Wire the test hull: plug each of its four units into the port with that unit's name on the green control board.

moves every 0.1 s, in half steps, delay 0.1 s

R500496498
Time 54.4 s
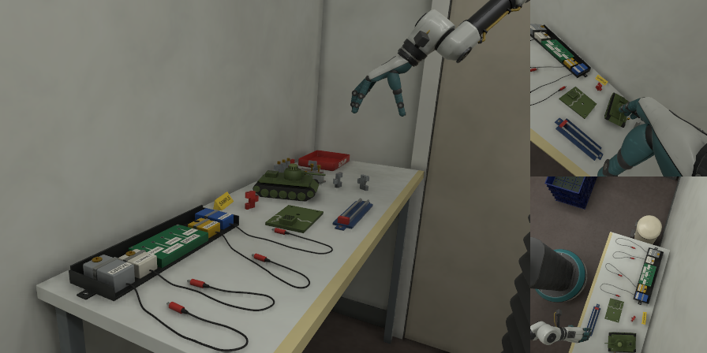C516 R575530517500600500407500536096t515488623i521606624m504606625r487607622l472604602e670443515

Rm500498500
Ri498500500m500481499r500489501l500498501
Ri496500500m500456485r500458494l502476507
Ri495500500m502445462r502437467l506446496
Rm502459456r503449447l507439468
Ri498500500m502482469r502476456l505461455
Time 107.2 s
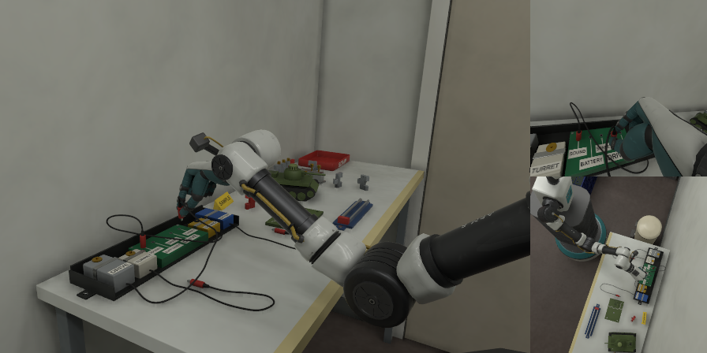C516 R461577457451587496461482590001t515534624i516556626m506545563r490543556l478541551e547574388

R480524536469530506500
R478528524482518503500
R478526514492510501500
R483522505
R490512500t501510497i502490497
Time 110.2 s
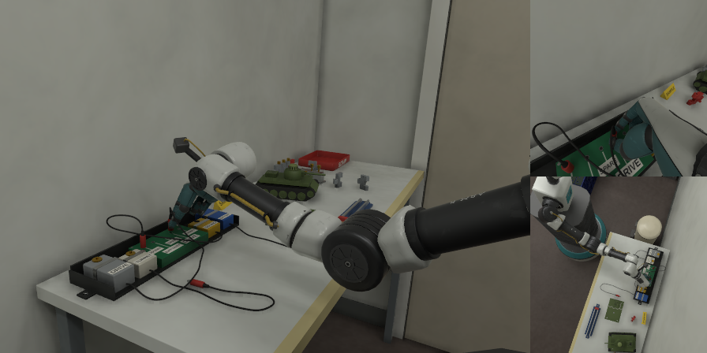C516 R454589465446584489480500598001t516535624i516556626m507545563r489543556l478542551e541566389

R501506496t501520492i503480491
R501510496t502524490i505476489
R501512496i502475488
R501512496
R503516495
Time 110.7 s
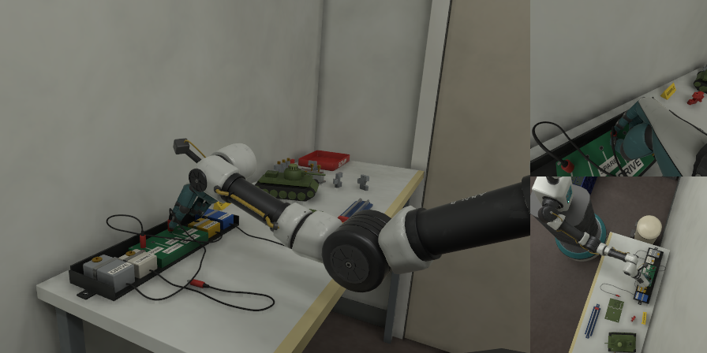C516 R454589465446583489480500598000t514535624i517555626m507545563r489543556l478542551e541567389

R503518495
R503520495
R503522495
hold
hold
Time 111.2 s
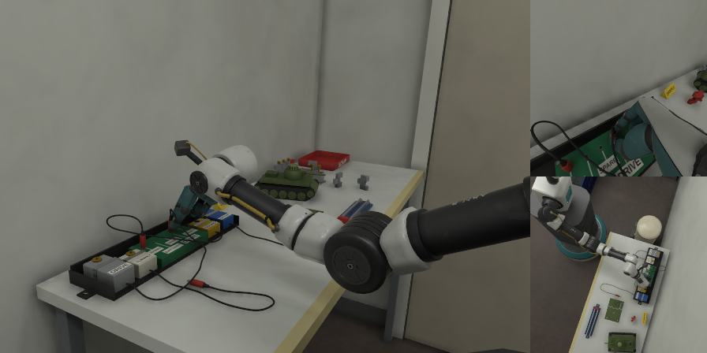C516 R454590465445583490480499598000t515536624i517555626m507545563r489543556l478542551e541567389

R501520494
Rt504523491i503476489
hold
R501516494
R501510496
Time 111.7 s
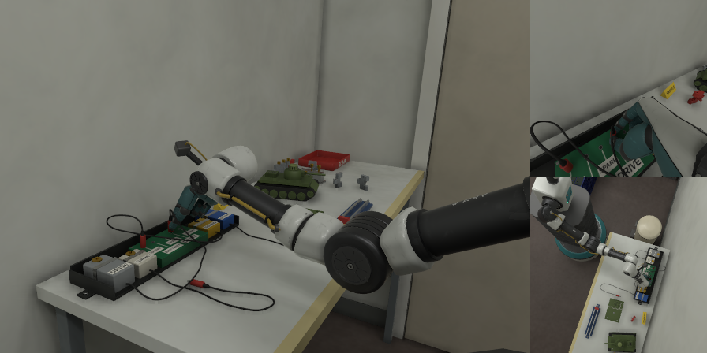C516 R454590465445583490480499598000t516536624i517555626m507545563r489543556l478542551e541567389

R501506496
R501502496
R501500496t501512496i501487495
Rt501500500i500499500
Rt500498500i500502500
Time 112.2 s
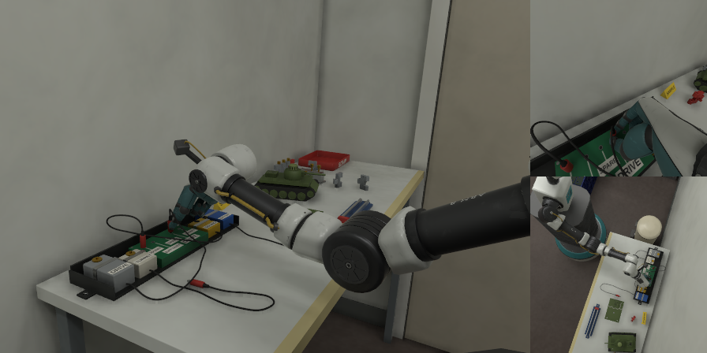C516 R454589465446584489480500598000t515535624i516556626m507545563r489543556l478542551e541567389

Rt501496500i501504500
hold
Ri500503500
Rt499501500i499504500m500500502r500499502l500500501
Rt499501500i499502499m500498504l501498503
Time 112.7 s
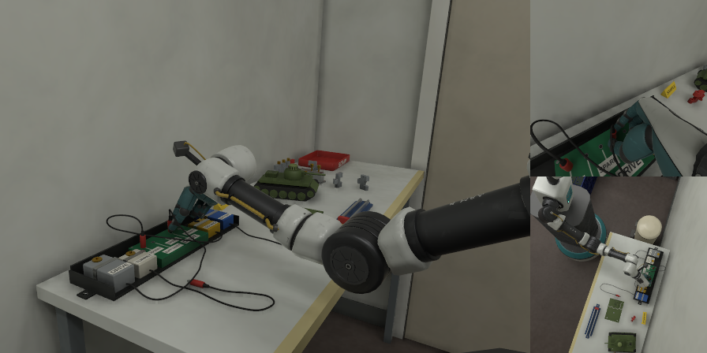C516 R454590465446584489480500598006t516531624i517560626m507545563r489543556l478542551e541567389

Rm500499507r500498506l501497504
Ri499500500m500499504r500499504l501498505
Rm500500502
Rm500500502r500500502l501500503
Rr500500502
R500494498m500500502r500500502l500500502
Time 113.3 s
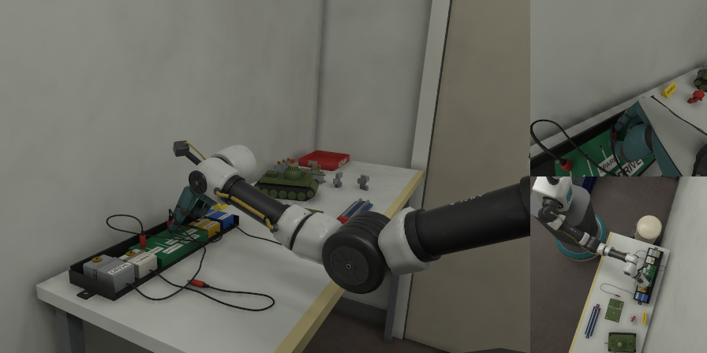C516 R454590465446584489480500598006t515532624i516562626m507543570r490541563l479539558e541567389

R499486496m500500502r500500502
R497476496m500500502r500500502
R497474496m500500502
R497476496m499500502
hold
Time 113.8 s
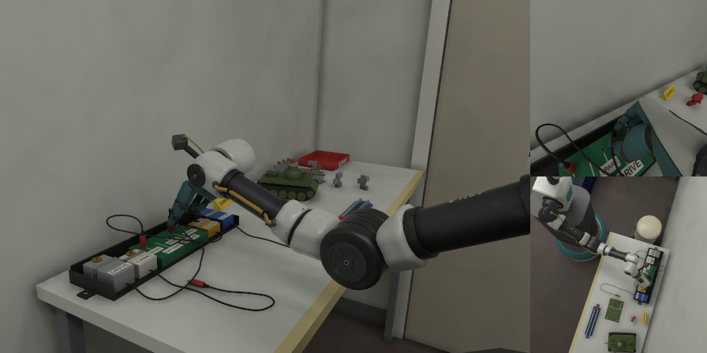C516 R454587465446584489480500598005t515532624i515562626m507543573r490541565l478539559e540566389

hold
R502496498
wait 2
Rt500504501i501494500
hold
Rt500504500i501493500
Rt500506500i501493500
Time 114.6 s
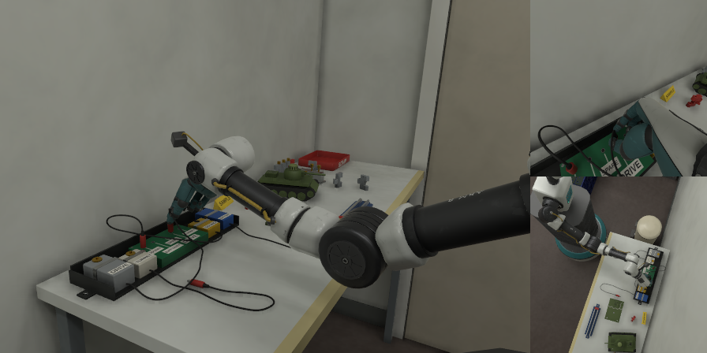C516 R454586465446584489480500598000t515535625i516557626m506543574r490541565l478539559e540565390

Rt500506499i501494499
Rt500504499
Rt500510497i501490497m501500499r500500499l501500499
Rt501514495i502485495m501500497r500500497l501501497
hold
Rt501514495m500500497r500500497
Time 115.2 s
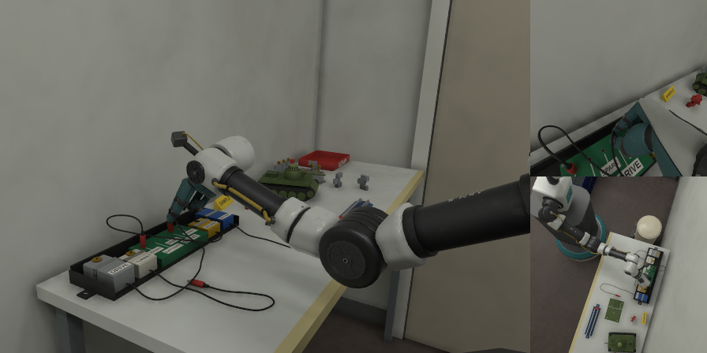C516 R454586465446584489480500598000t515537625i517554626m507543571r490541563l479540557e540565390

Rm500500497r500500497l501500498
Rm500500497l501500498
Rm500500497r500500497l500500498
hold
R501500496m500500497r500501497l500500498
R501502496
R501506496
R501508496m500501498r500501498l500501499
